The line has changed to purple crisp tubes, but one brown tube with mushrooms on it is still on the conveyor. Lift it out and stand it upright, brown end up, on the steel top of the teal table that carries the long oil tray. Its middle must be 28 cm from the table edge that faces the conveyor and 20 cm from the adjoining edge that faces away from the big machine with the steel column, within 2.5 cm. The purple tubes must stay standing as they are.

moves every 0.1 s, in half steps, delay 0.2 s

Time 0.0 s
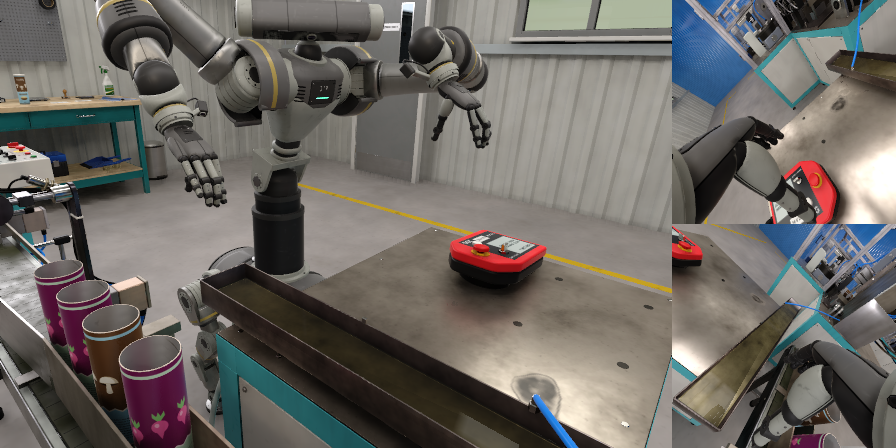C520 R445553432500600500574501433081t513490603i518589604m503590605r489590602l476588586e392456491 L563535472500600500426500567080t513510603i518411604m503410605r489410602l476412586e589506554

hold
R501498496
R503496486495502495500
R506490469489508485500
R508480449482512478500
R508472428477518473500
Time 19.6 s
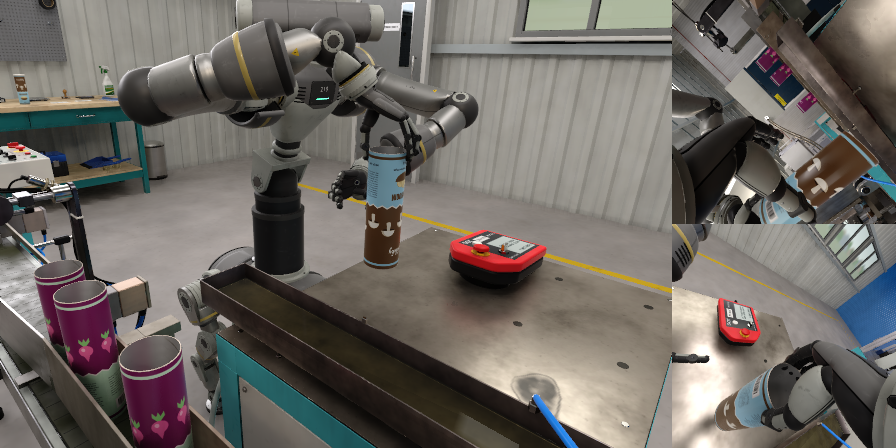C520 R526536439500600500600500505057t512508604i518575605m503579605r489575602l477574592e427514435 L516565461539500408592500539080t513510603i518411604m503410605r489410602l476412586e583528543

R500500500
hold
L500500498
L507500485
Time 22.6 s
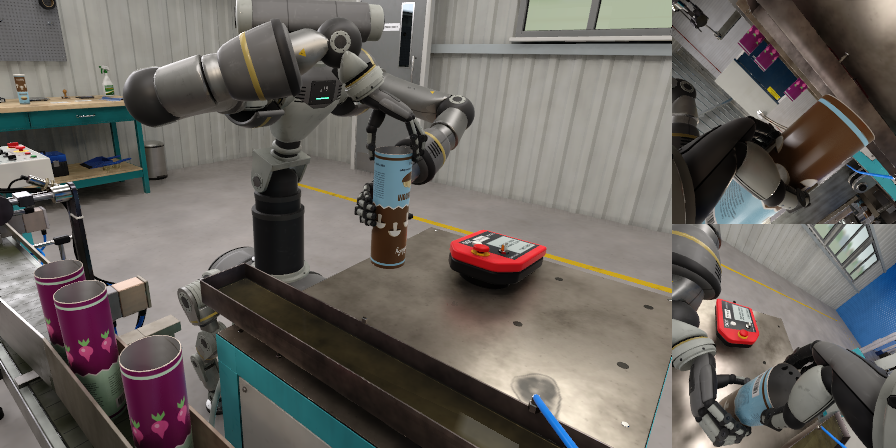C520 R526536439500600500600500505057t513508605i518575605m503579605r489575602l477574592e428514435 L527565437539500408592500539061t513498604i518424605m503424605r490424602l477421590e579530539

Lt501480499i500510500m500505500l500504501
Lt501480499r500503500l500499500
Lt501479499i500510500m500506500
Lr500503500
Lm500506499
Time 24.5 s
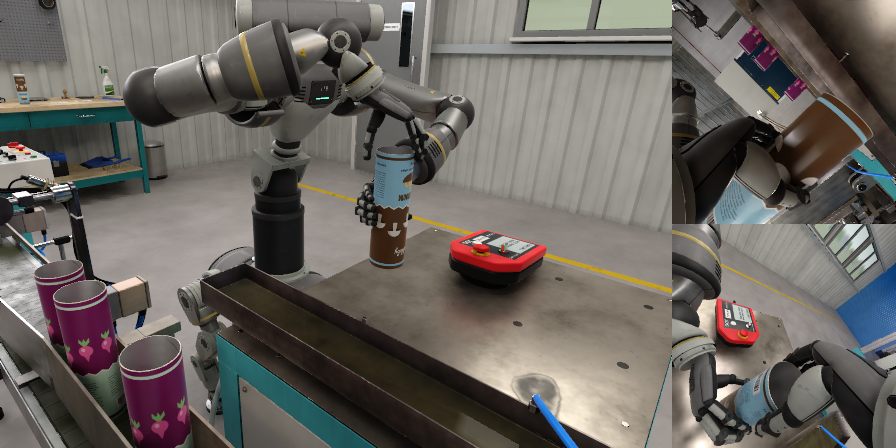C520 R526536439500600500600500505081t513494605i518587605m503589605r489585602l477582589e428514435 L527565437539500408592500539058t514496605i517426605m503425605r489425602l476426592e579530539

hold
Rl500502499 Lt498480498l501501500
hold
hold
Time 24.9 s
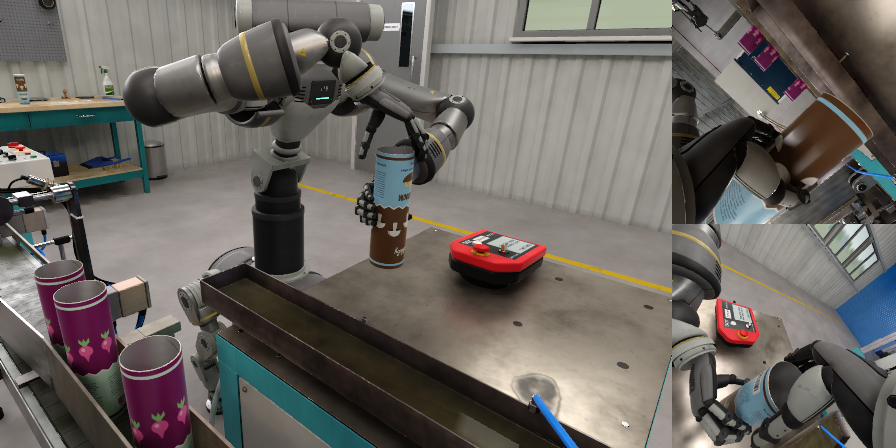C520 R526536439500600500600500505081t513489603i518589604m503589605r489590602l476587586e428514435 L527565437539500408592500539058t514496605i517426605m503425605r489425602l477426592e579530539

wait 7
R500498500
R500494500
R500484500 Ll499501500
R500472500
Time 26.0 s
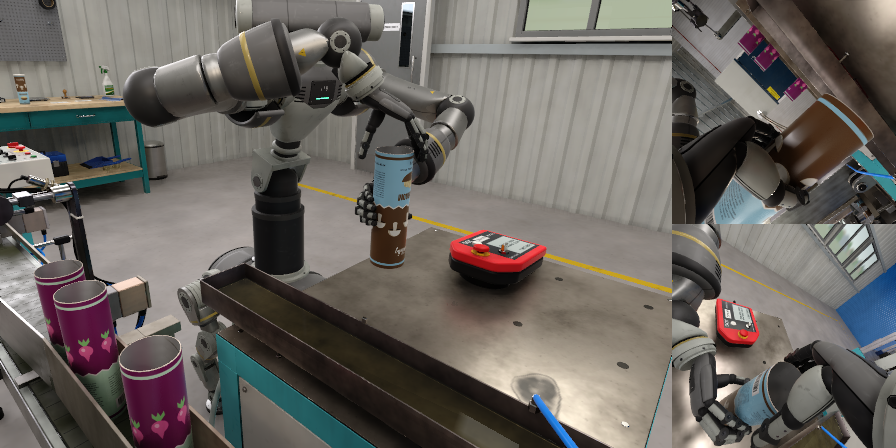C520 R526536439500600500600500505081t513489603i518589604m503589605r489590602l476588586e428514435 L527565437539500408592500539058t513496604i517426605m503425605r489425602l477426591e579530539

R498454500
R493442496 L500500500500500502500i500510500l500502501
R471446482 L500500500500500508500
R448458465 L500500500503500517500
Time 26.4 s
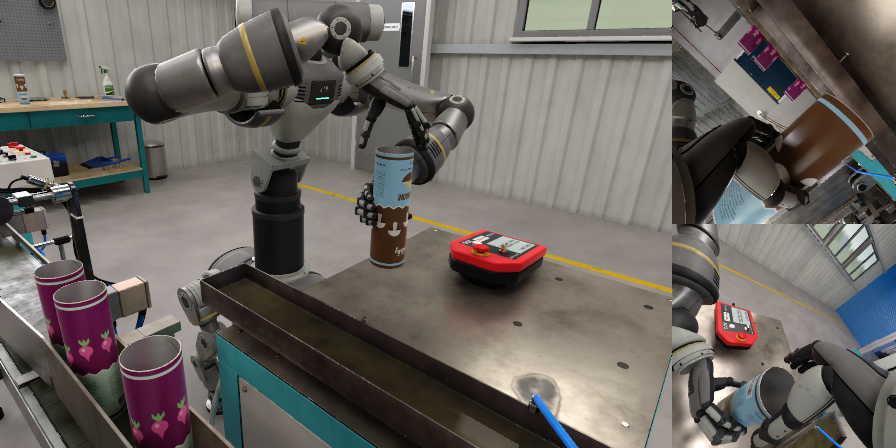C520 R525528439500600500600500505081t513489603i518589604m503589605r489590602l476588586e429511435 L527565437539500408592500539058t513496604i517426605m503425605r489425602l476426591e579530539

R428478453 L500498500503500527500l500501500
R423492448 L500498500502500533500
R423500448 L502498500501500537500
R424502450 L502498500502500539500e499530516
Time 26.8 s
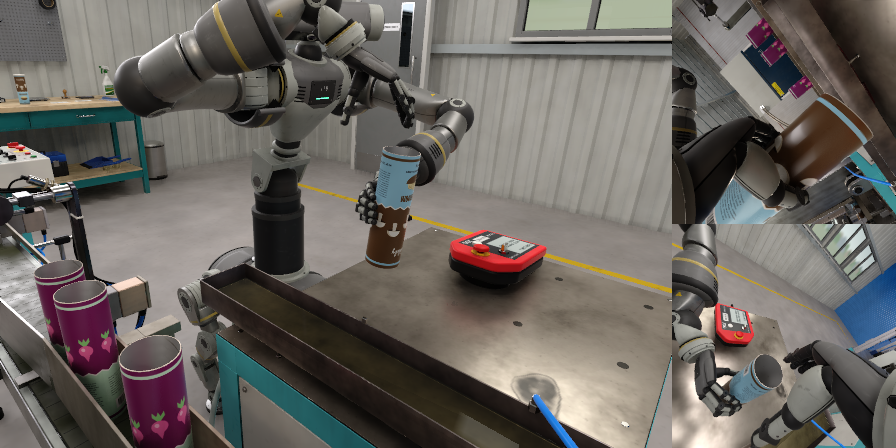C520 R513521431500600500600500505081t513489603i518589604m503589605r489590602l476588586e419511438 L527565437538507408591514539058t513496604i517426605m503425605r489425602l476426592e580535542

R433502456 L502498500502500539500
R446500465 L500496502501500537500
R462502474 L502500502503500537500
R473502482 L504498501502500539500
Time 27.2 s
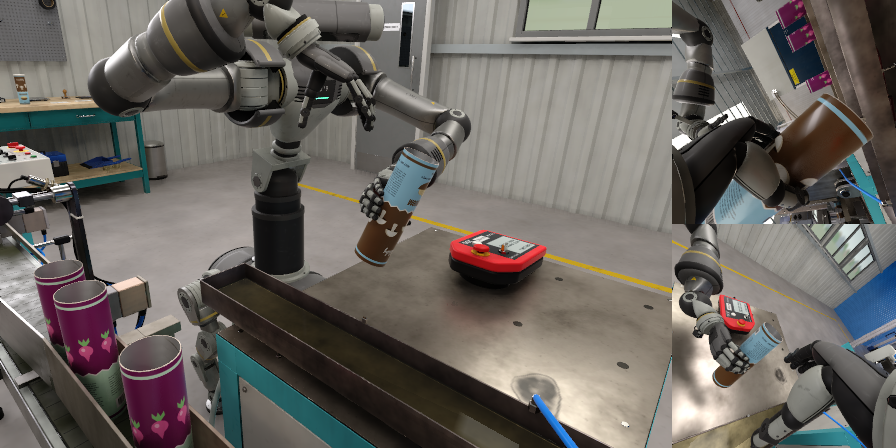C520 R497521420501600500600499505081t513489603i518589604m503589605r489590602l476588586e409511443 L527565437534521408582541539058t513496604i517426605m503425605r489425602l476426591e579542546

R485500491 L504498501500500539500e495530513
L502498500501500537500
L504498501503500537500
L504498501503500537500
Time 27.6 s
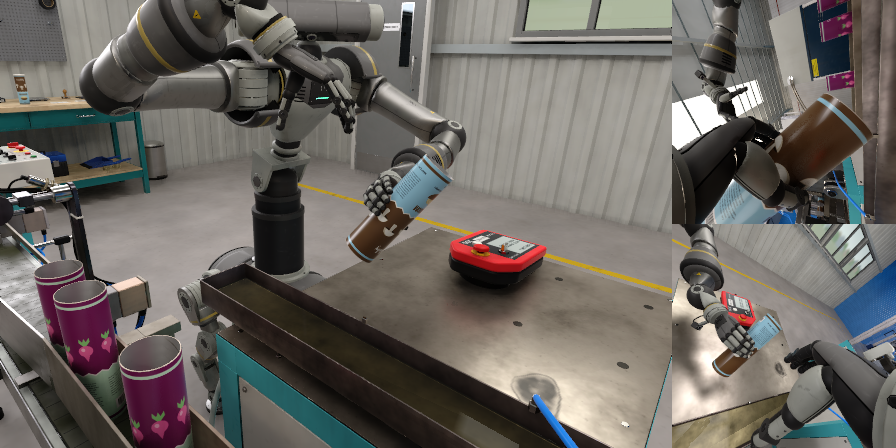C520 R493521418500600500600500505081t513489603i518589604m503589605r489590602l476588586e407511444 L527565438527530408569560540058t513496604i517426605m503425605r489425602l476426591e578549549

L502498500501500537500
L504500501500500539500
L506500501502500539500
L504500501503500537500e490522510
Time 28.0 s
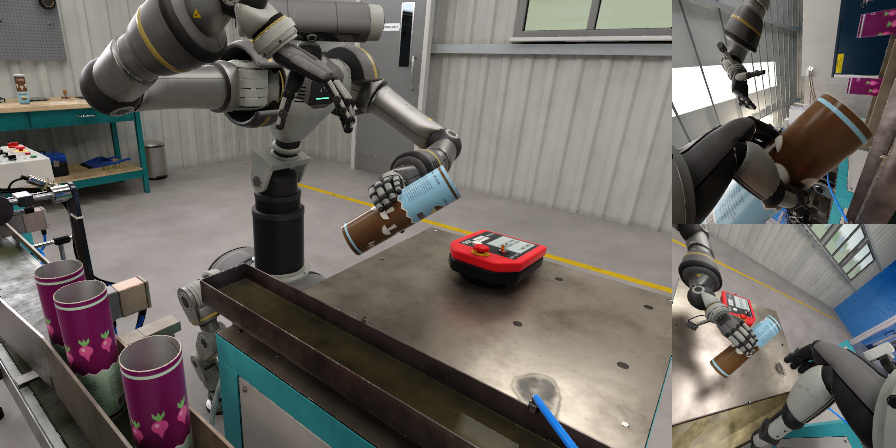C520 R493521418500600500600500505081t513489603i518589604m503589605r489590602l476588586e407511444 L528565438517538409549576541058t513496604i517426605m503425605r489425602l476426591e576556552

L504502501503500537500
L504506503503500537500
L504508503500500539500
L504508501500500539500e482528511
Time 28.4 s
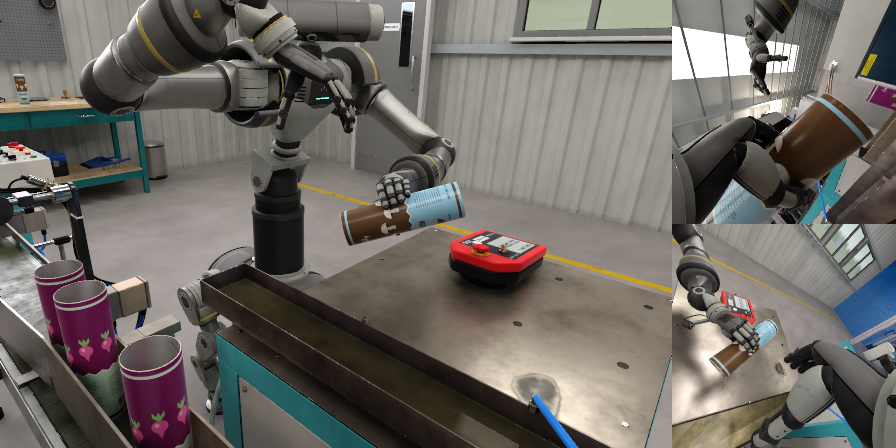C520 R493521418500600500600500505081t513489603i518589604m503589605r489590602l476588586e407511444 L528565438505543410526586543058t513496604i517426605m503425605r489425602l476426591e573562555

L504508501503500537500
L504506501503500537500
L504510501503500537500
L504510501503500537500t498480499l501501500
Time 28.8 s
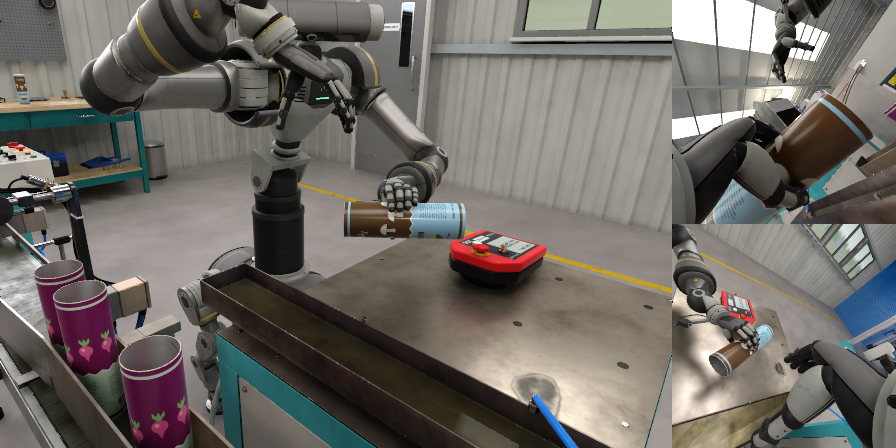C520 R493521418500600500600500505081t513489603i518589604m503589605r489590602l476588586e407511444 L529567438492545411500589545058t513496604i517426605m503425605r489425602l476426591e569568557

L504512501502500539500
L504512501500500539500e478526510
L504512501501498537500
L506512501503498537500
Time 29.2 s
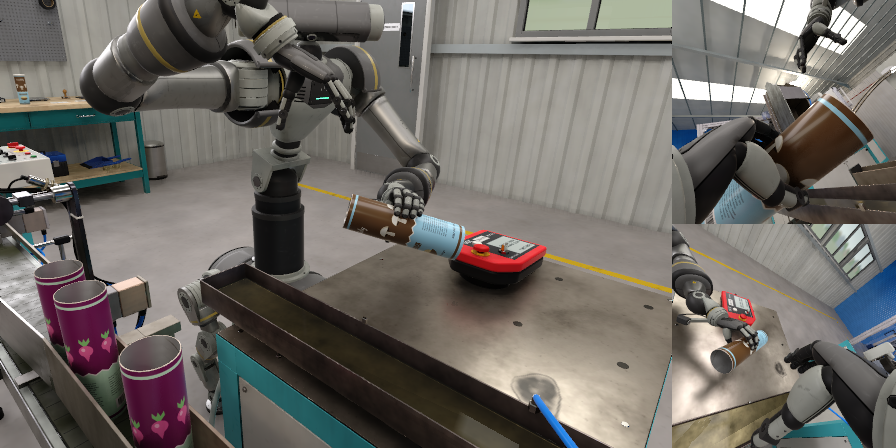C520 R493521418500600500600500505081t513489603i518589604m503589605r489590602l476588586e407511444 L529569438479542412474585547058t512496604i517426605m503425605r489425602l477426591e564574560

L504514503503500537500
L504514503503500537500
L502516500502500539500
L502516500502500539500t500479499l500502501e474520507
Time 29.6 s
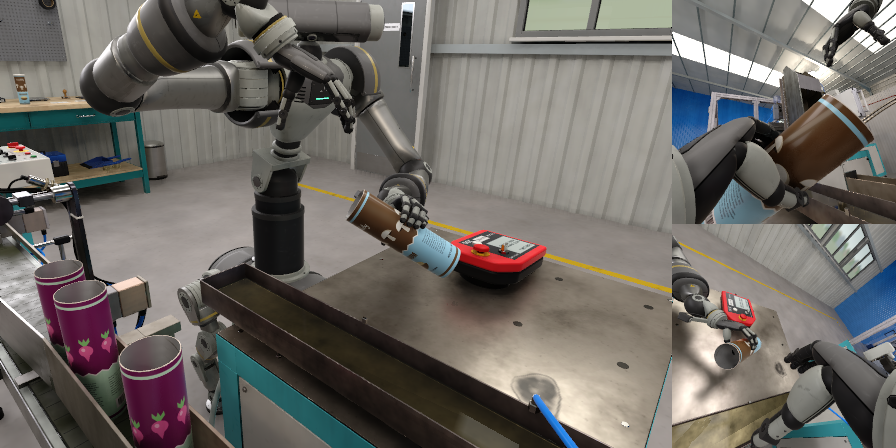C520 R493521418500600500600500505081t513489603i518589604m503589605r489590602l476588586e407511444 L530572439467536413449571548058t512497604i517426605m503425605r489425602l477426591e559579562

L504516501501500537500e476516507
L504516501501500537500
L502518500503500537500l500501500
L502518500503500537500
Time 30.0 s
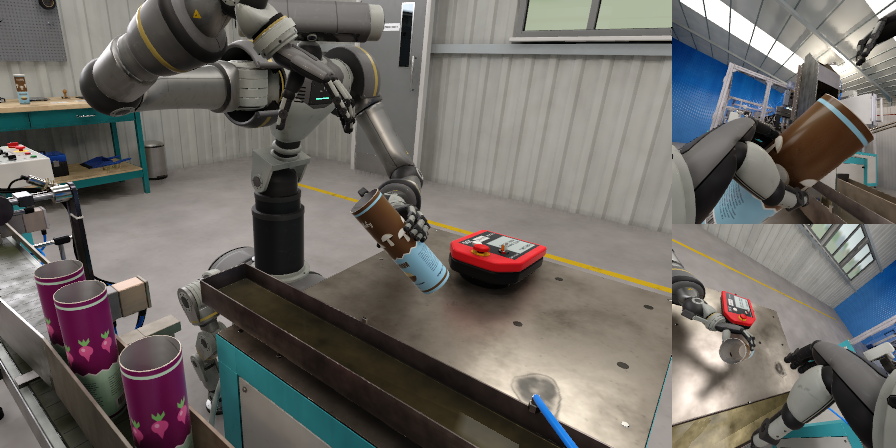C520 R493521418500600500600500505081t513489603i518589604m503589605r489590602l476588586e407511444 L530576439458526413431553549058t512496605i517426605m503425605r489425602l476426592e553583564

L502518500502500539500
L502520500502500539500
L502518500503500537500e479512504
L502520500503500537500e481510504
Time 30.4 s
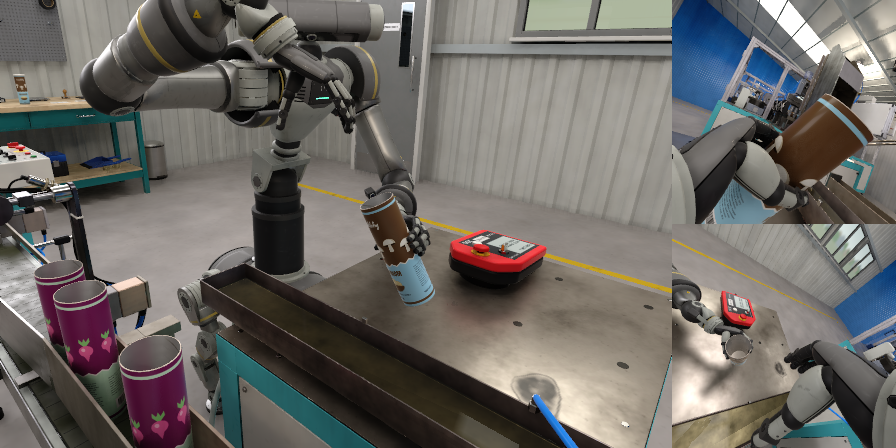C520 R493521418500600500600500505081t513489603i518589604m503589605r489590602l476588586e407511444 L531579439452515414419529550058t512496605i517426605m503425605r489425602l476426591e547586565

R500500500 L502518500502498533500e479510504
L498514500500500529500t501479498m500505500e475512503
L500512500502500523500e475510503
L500510500503500517500
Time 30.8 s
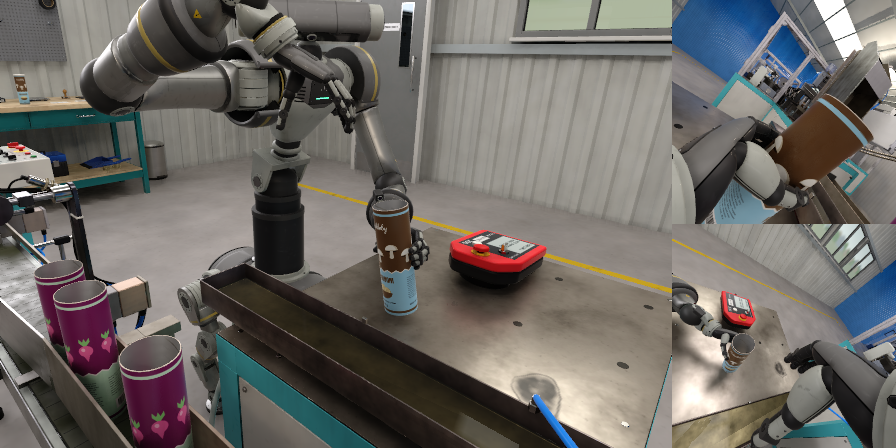C520 R493521418500600500600500505081t513489603i518589604m503589605r489590602l476588586e407511444 L531582439450505413414510550058t512496605i517426605m503425605r489425602l476426591e542589566

L500504500500500508500
hold
hold
hold
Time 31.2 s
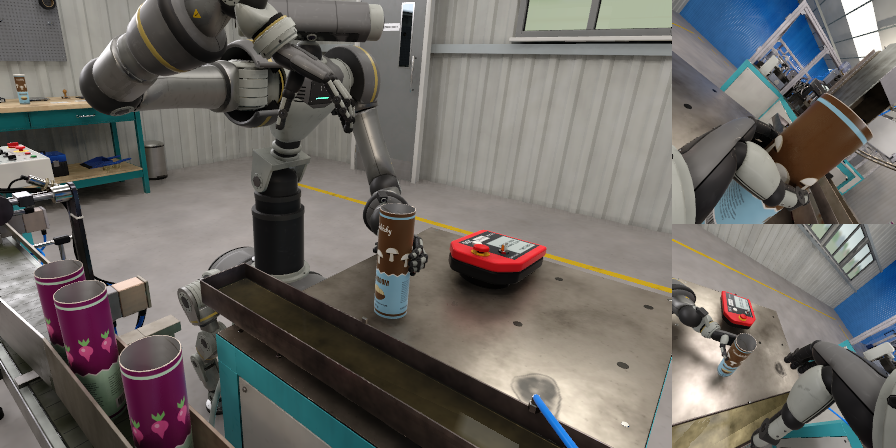C520 R493521418500600500600500505081t513489603i518589604m503589605r489590602l476588586e407511444 L531584439450500414414500550058t513496604i517426605m503425605r489425602l476426591e540589566

hold
L500504500
L500510500
L500512500
L500512500
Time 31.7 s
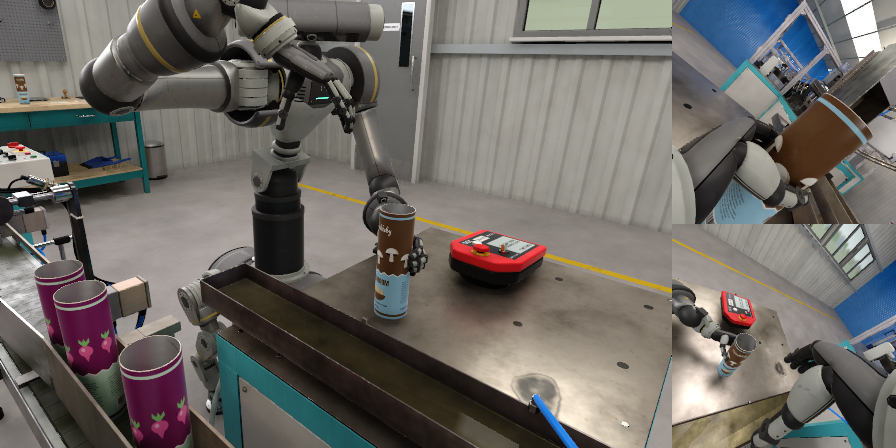C520 R493521418500600500600500505081t513489603i518589604m503589605r489590602l476588586e407511444 L531585439449500414414501551058t513496604i517426605m503425605r489425602l476426591e539590566

L500512502
L500512500
L500510500e478508500
L500514500
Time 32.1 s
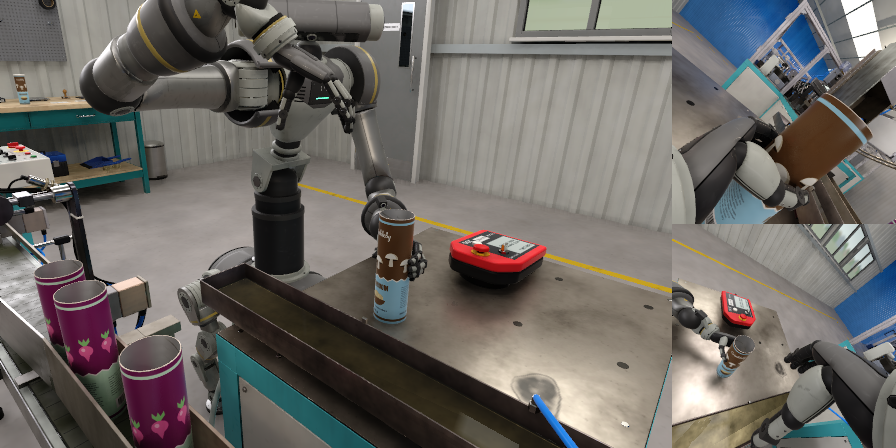C520 R493521418500600500600500505081t513489603i518589604m503589605r489590602l476588586e407511444 L531587439449500414414501551058t513496604i517426605m503425605r489425602l476426591e536591566

L502518502t498480499i500511500
L502498500
Lt495480498
hold
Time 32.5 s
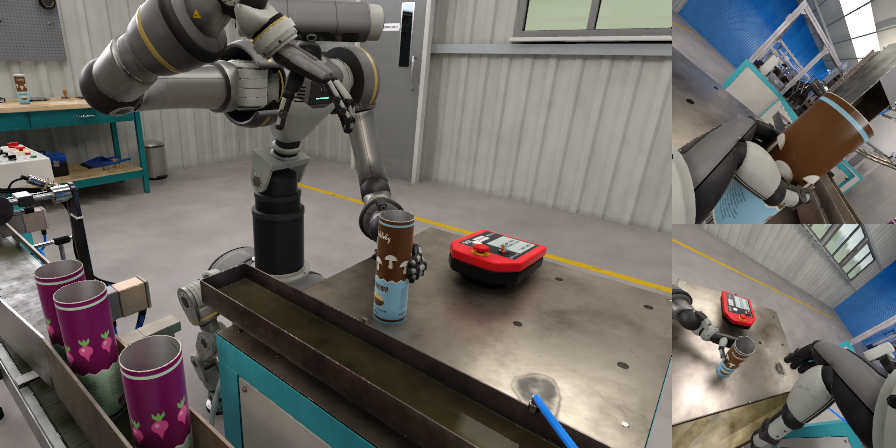C520 R493521418500600500600500505081t513489603i518589604m503589605r489590602l476588586e407511444 L531588439449499414414501551058t516496605i519425605m504425605r490425602l477426591e534591566

hold
L500500502
hold
Lt498489500i500506500m500503500r501502500
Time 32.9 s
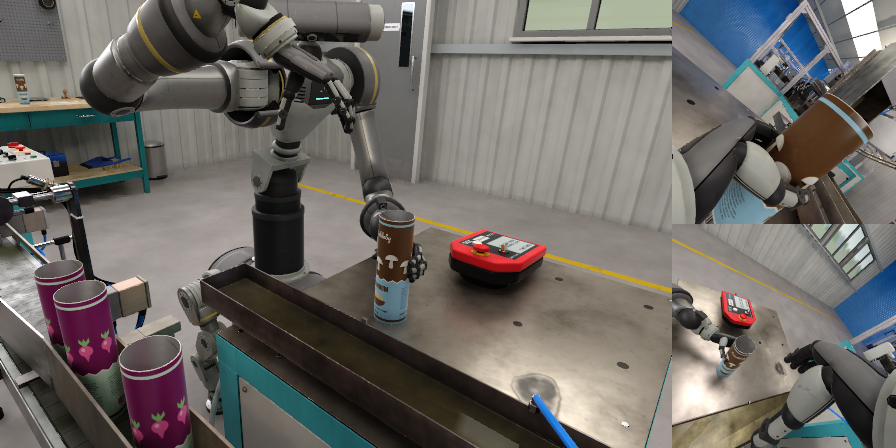C520 R493521418500600500600500505081t513489603i518589604m503589605r489590602l476588586e407511444 L531587439450500414414500550058t513496604i518425605m503425605r489425602l476426591e535591566

L500502500t500499500i500501500m500501500r500501500l500501500
Lt500501500i500499500m500499500r500499500l500499500
hold
Lt499500500i500499500m500499500r500498500l500498500
Lt499500500i500499500m500499500l500498500
Lt499504500i500495500m500495500r500495500l500496499
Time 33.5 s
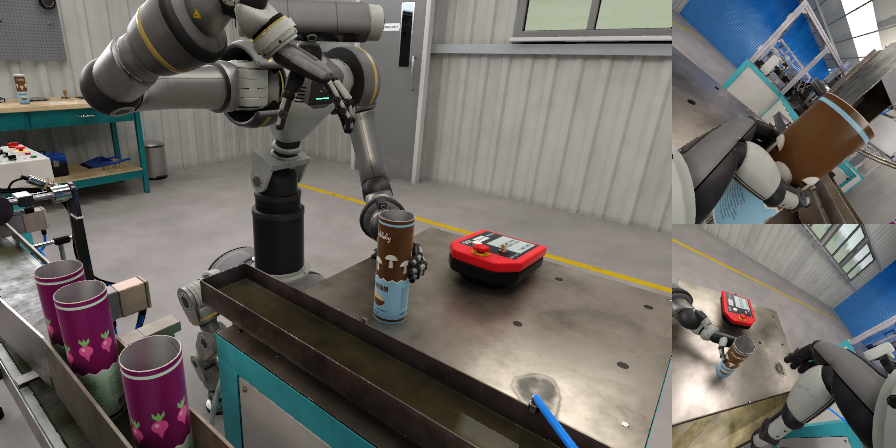C520 R493521418500600500600500505081t513489603i518589604m503589605r489590602l476588586e407511444 L531588439450500414414501550063t514499604i518423605m503423606r489423602l476423591e535591566

Lt499508500i500492500m500492500r500493500l500492497
Lt499510499i499493500m500490500r500491500l500492496
Lt500508499i500493499m500492500r500491500l500493496
Ll500494497
Li500497499
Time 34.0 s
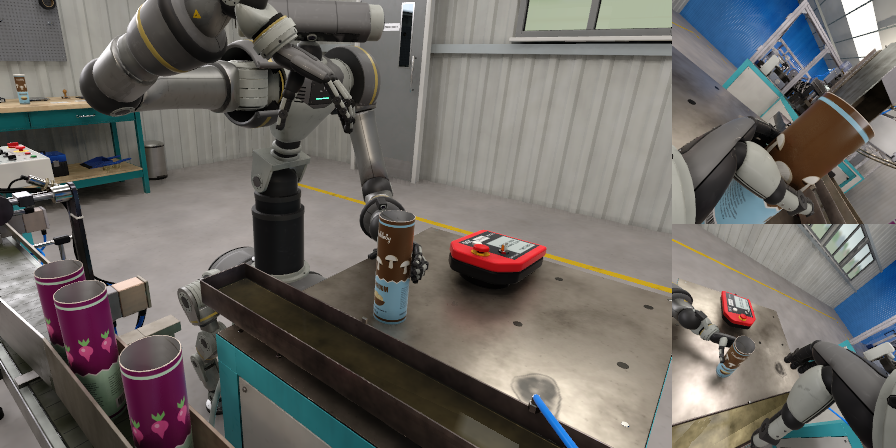C520 R493521418500600500600500505081t513489603i518589604m503589605r489590602l476588586e407511444 L531588439450500414414501550080t513508604i518415605m503414606r489414602l476417588e535591566

hold
hold
hold
hold
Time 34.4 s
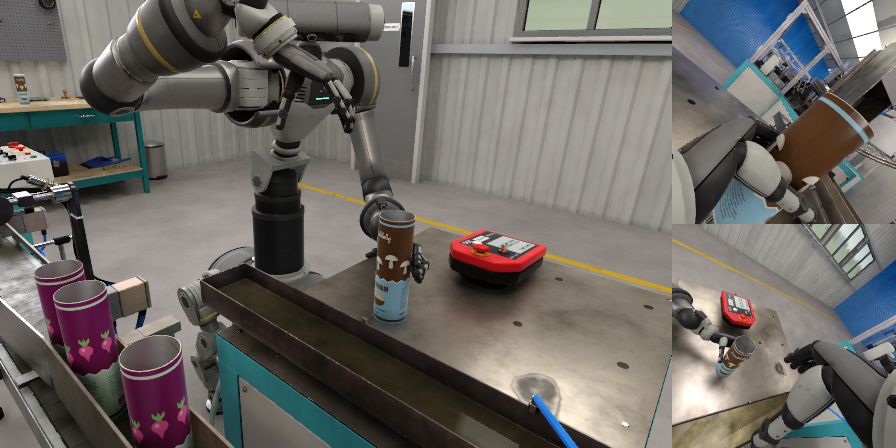C520 R493521418500600500600500505081t513489603i518589604m503589605r489590602l476588586e407511444 L531587439450500414414501550080t513511603i518412605m503411606r489410602l476412586e535591566

hold
L502500502
hold
L501500504
L503500507
L508500512
L512500521
